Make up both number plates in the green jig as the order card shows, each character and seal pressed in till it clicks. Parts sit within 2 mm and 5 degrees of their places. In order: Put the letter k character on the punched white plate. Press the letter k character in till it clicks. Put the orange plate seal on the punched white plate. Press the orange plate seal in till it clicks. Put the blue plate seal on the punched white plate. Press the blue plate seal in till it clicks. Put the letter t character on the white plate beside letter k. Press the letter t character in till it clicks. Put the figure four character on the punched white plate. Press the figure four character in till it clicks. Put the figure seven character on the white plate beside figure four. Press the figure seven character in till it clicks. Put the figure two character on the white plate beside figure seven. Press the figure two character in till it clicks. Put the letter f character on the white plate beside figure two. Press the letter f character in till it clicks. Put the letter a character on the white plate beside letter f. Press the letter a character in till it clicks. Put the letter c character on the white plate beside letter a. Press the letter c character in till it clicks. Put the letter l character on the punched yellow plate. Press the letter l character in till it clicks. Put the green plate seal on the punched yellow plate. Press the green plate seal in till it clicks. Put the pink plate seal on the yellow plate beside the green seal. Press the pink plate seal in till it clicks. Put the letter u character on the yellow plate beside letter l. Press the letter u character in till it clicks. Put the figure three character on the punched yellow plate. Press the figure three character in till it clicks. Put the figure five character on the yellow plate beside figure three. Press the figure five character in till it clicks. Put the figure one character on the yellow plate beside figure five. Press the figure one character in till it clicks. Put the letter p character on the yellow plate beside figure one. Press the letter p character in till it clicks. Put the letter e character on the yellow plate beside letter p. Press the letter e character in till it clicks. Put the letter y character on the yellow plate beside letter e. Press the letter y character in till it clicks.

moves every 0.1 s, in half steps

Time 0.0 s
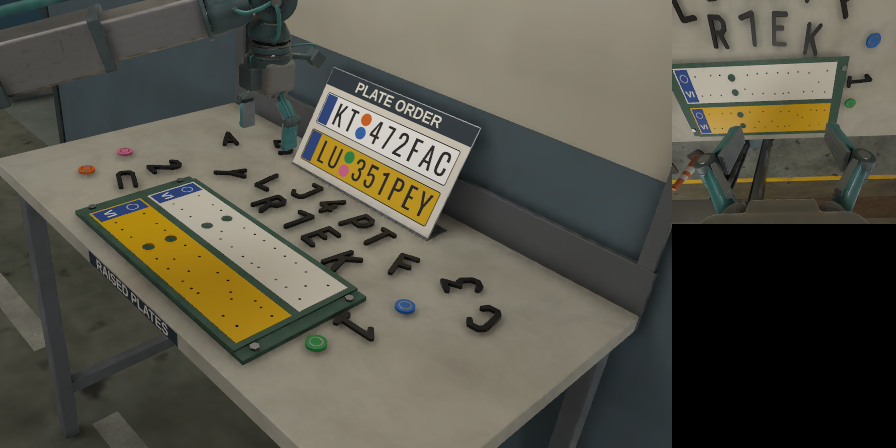C531 R477620515500600500568500427096e454569509

R500500500500500500460
R507510503500504500460
R518526505500510500460
R535550509500520500460
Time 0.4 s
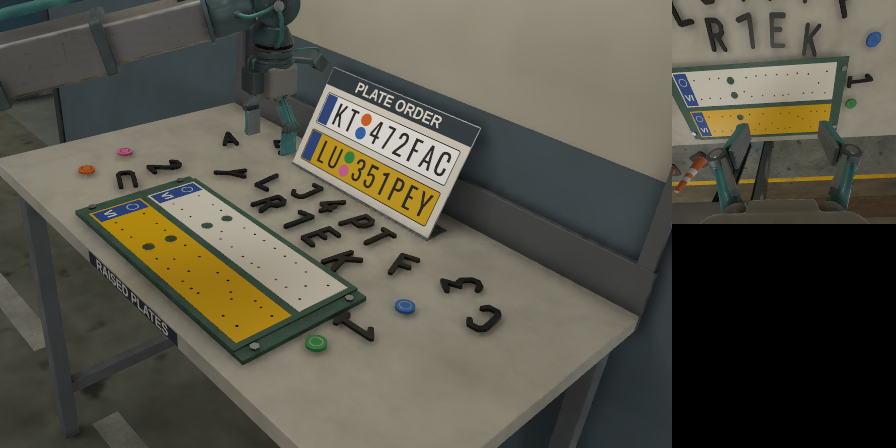C531 R479622515500600500566500425077e455571510

R553572514500528500460
R564590516500536500472
R573600517500540500500
R574602518500542500500
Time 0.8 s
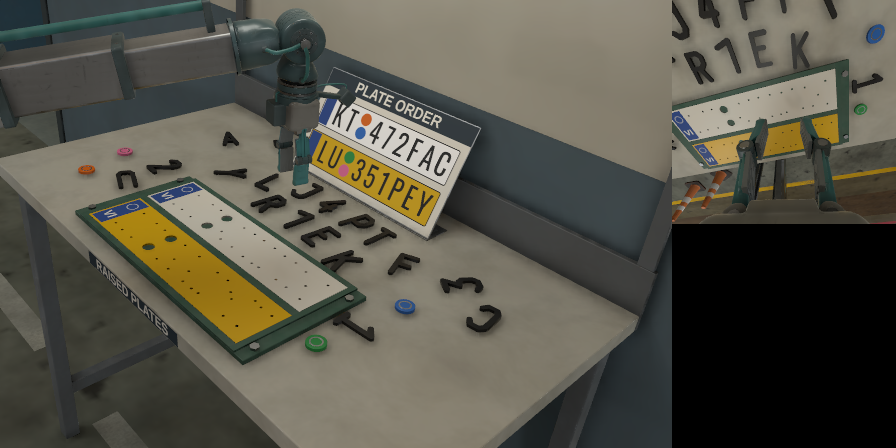C531 R488635518500600500551500414042e464582512

R576602519501542498500
R576600519501544498500
R576598519501544498500
R578594520500544500500
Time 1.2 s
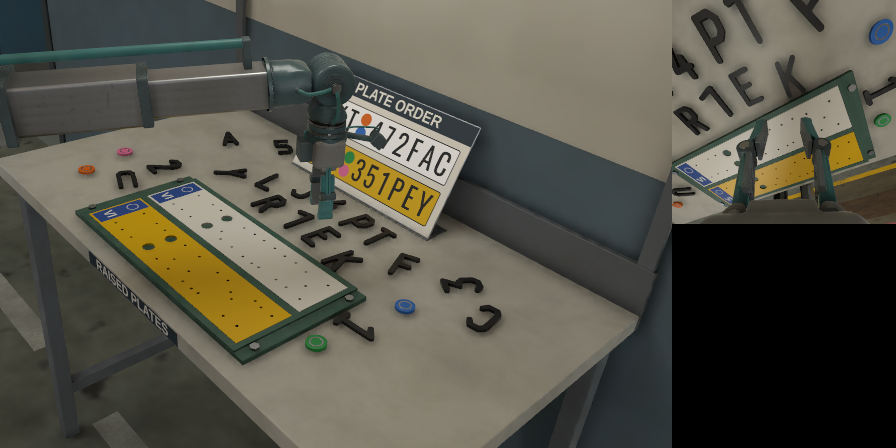C531 R503654521500600500525500403042e477597515

R578590520500542500500
R570578519500538500500
R560560517501534498500
R543540510501526498500
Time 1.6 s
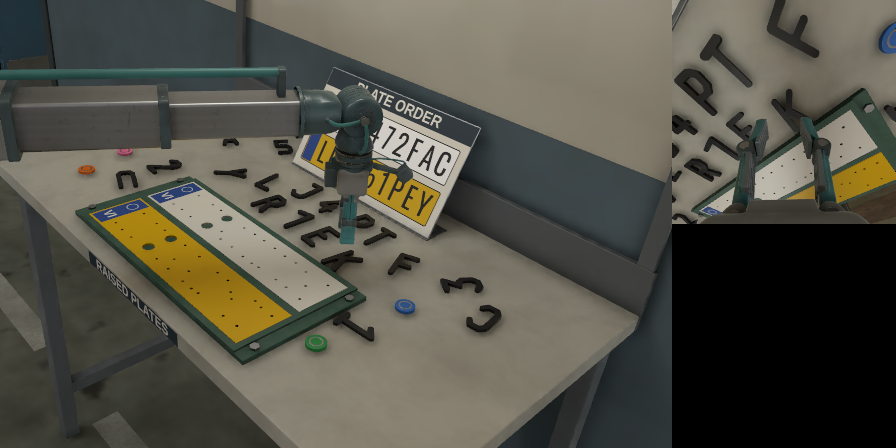C531 R514667524500600500503500400042e489609518

R529528507500516500500
R516518504500508500500
R507508503500504500500
R502502501
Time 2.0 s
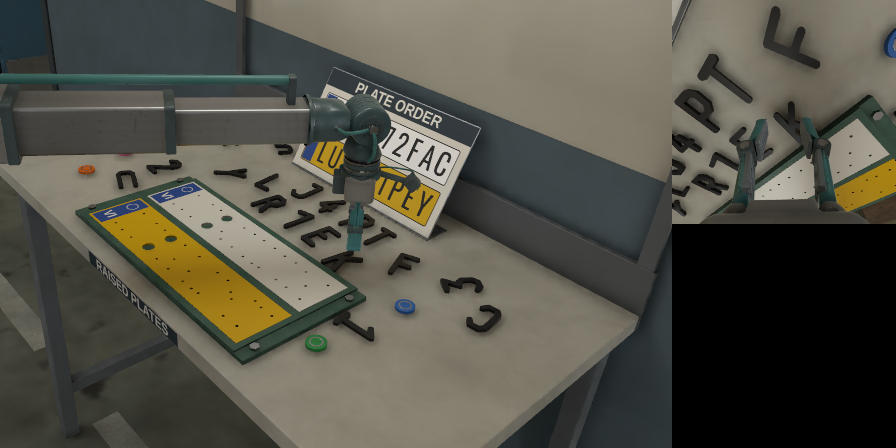C531 R517670525500600500497500400042e493613519

hold
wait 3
R500512500500498500500
R502526501500496500500
R502536501500496500500
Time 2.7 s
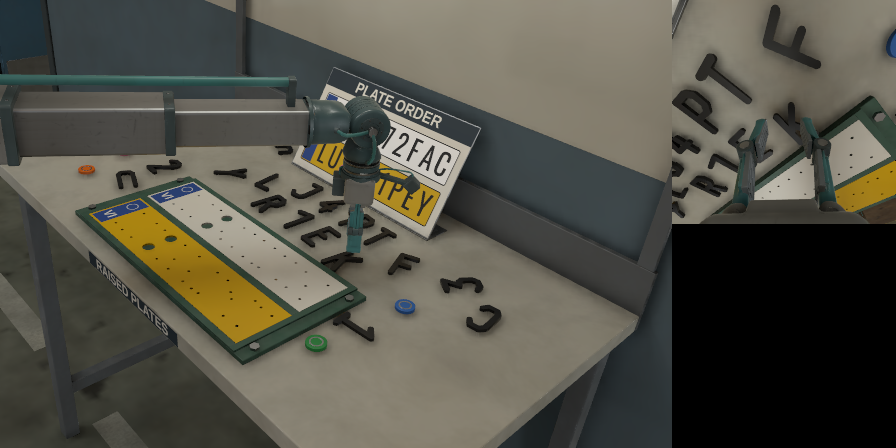C531 R517671525500600500497500400042e493614519

R503536499500496500500
R500532500
R500526500
R500516500
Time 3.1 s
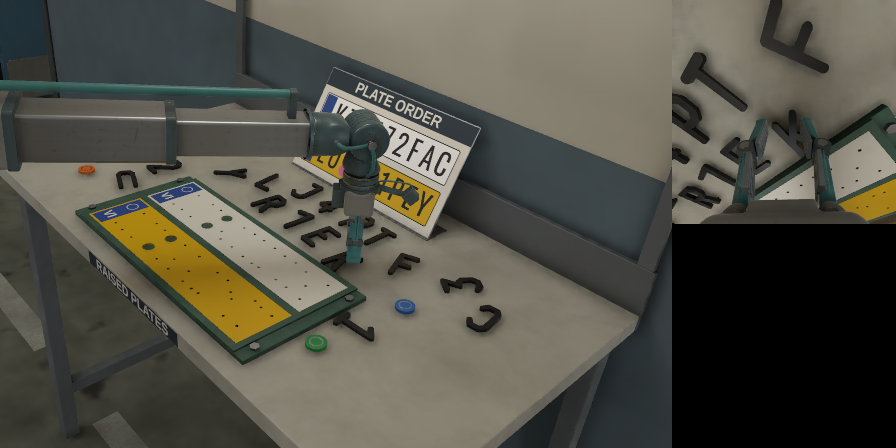C531 R517677525500600500499500400042e493619519

hold
hold
R500500500500500500460
R500500500500500500460
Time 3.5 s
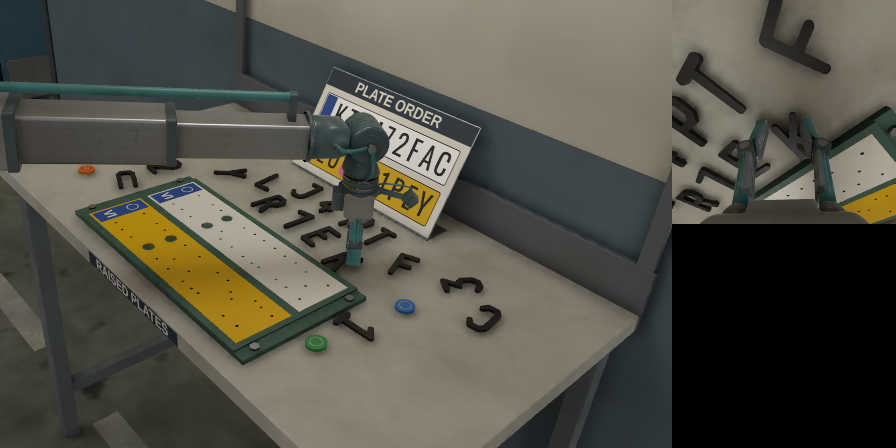C531 R518678525500600500499500400042e493620519

R500500500500500500460
R500500500500500500460
hold
hold
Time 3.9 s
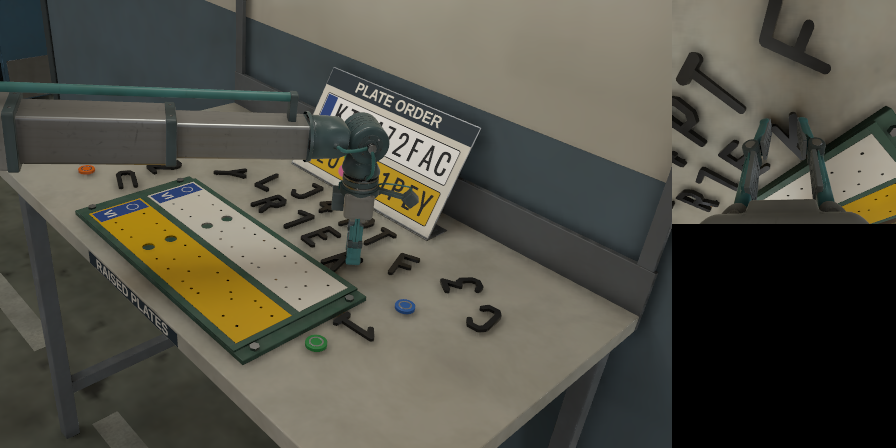C531 R518678525500600500499500400032e493620519

hold
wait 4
R500480500
R497458501
R481446510
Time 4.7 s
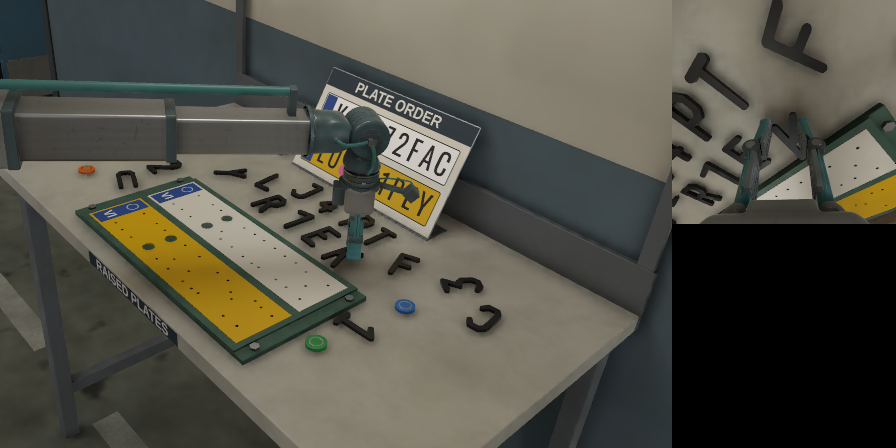C531 R517674525500600500499500400032e493618519

R459448523500498500500
R428462541500496500500
R406474554500494500500
R387486564500494500500
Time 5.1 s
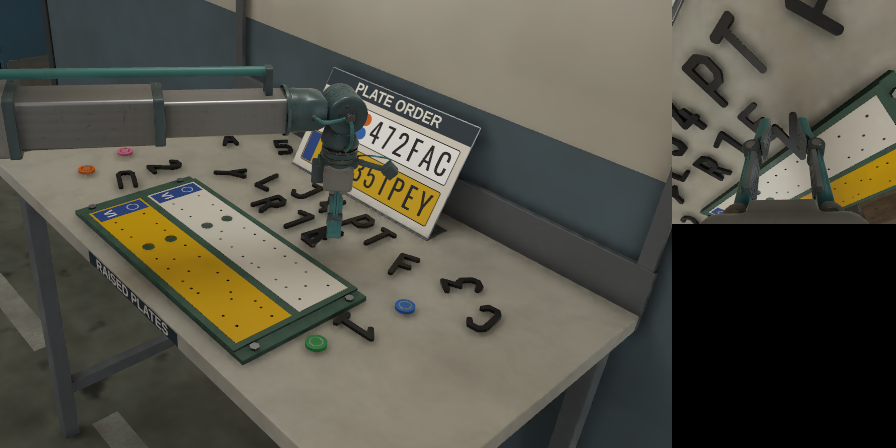C531 R505668532500600500502500400032e483611524

R377494568500494500500
R372500570500494500500
R371500572500494500500
R371502572499494502500
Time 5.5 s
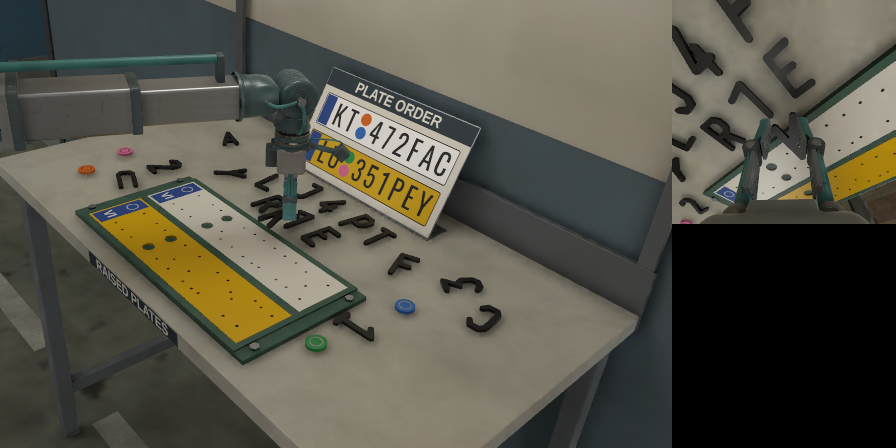C531 R484667544501600500505500400032e463611534

R373500573501494503500
R372500570501494503500
R372500570502494501500
R372500570500494500500
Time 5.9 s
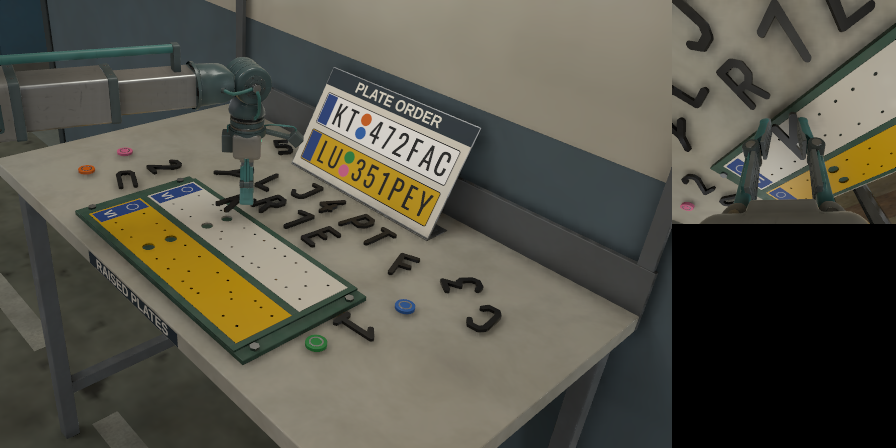C531 R462668556500600500509500400032e442611543

R376502572500494500500
R390502562500494500500
R410502551
R437502536502496501500
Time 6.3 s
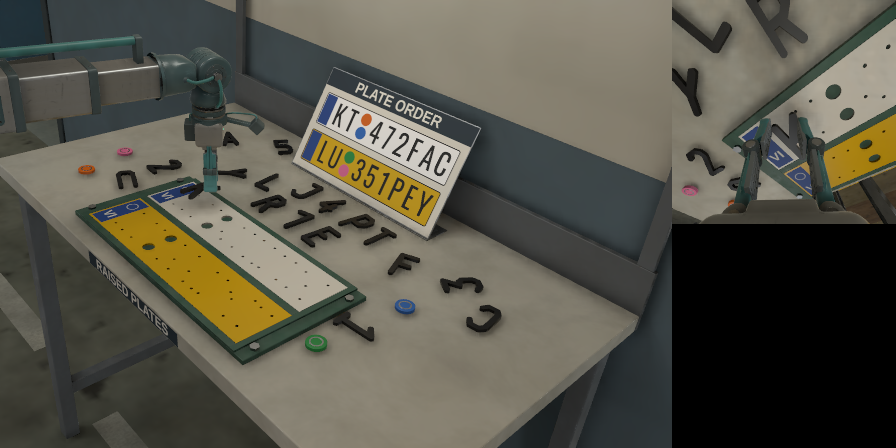C531 R444668567501600500512499401032e424611552

R459500523
R480500512
R492500505
hold
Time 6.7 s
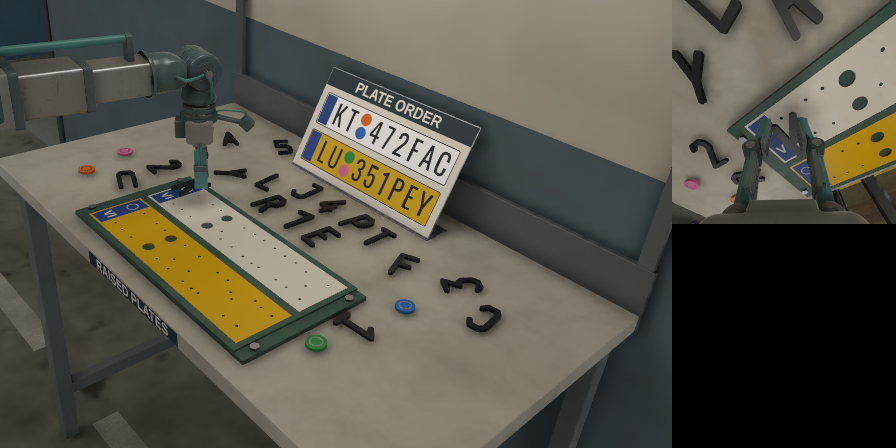C531 R440668569501600500513500401032e420611554

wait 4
R500506496
R497516490
R497526490
R497532492
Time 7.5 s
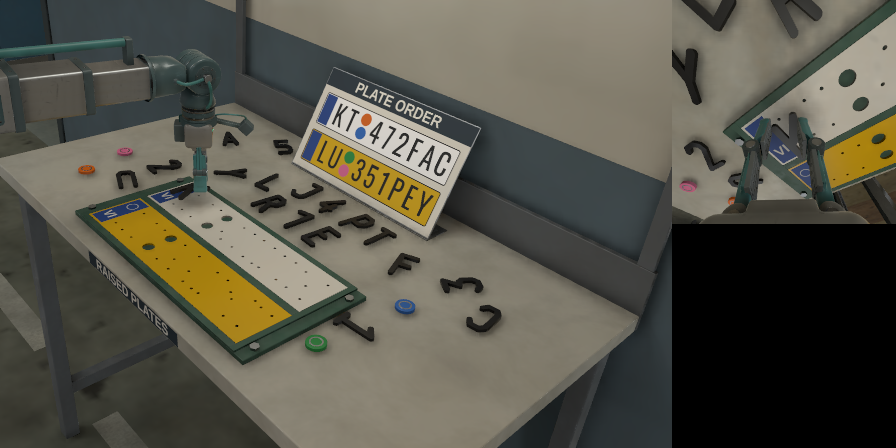C531 R440670568500600500513500401032e419613553

R499528497
R499524497
R500518500
R500514500
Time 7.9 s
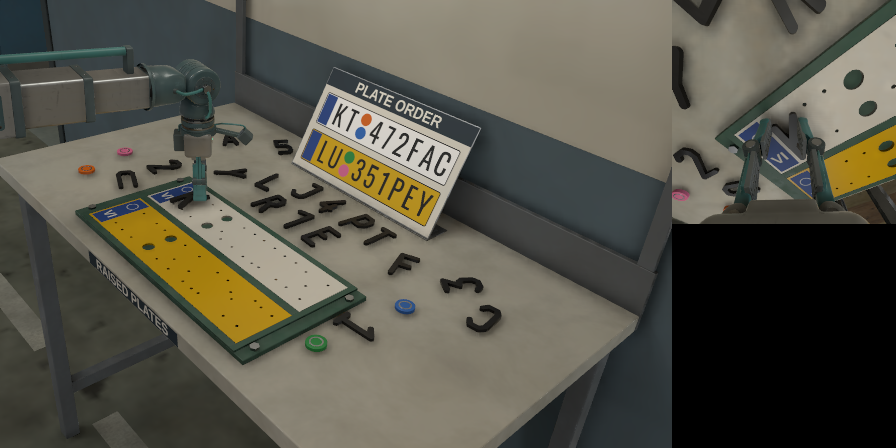C531 R440675567500600500513500401032e419616553

hold
hold
hold
R500502500500500500510
R500502500500500500508
